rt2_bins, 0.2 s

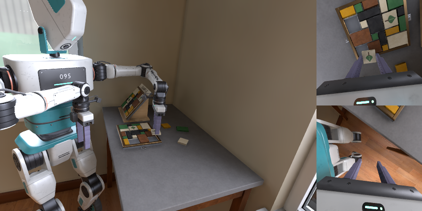R 260 2 74, 0 0 -100, 99 -13 0, 60. L 411 365 64, -1 0 -100, -74 67 1, 51. Base. Camera 918 -369 548, -53 77 -35, 80 60 9

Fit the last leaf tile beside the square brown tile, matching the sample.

0 128 128 128 128 128 128 135 132 109 122 129 129 151 171 128 128 128
